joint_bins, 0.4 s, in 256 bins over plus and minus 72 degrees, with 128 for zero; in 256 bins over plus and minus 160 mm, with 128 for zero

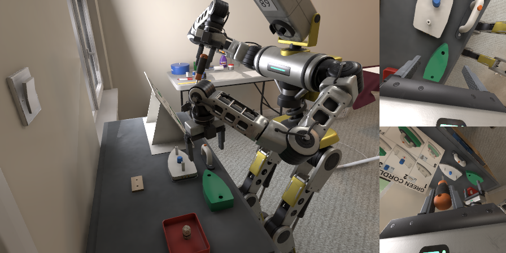R joints 119 51 -72 126 -73 101 -140, 346 -158 371, 39 8 -92, -59 78 -18, 33. L joints 63 20 -51 89 70 -114 147, 463 91 147, -10 -10 -99, -100 -1 10, 102. Torso joints 399. Base. Camera 783 717 574, -35 -83 -43, -91 41 -4

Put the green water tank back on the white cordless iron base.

128 128 128 128 128 128 128 1 127 158 116 138 142 154 99 235 127 128 128 128
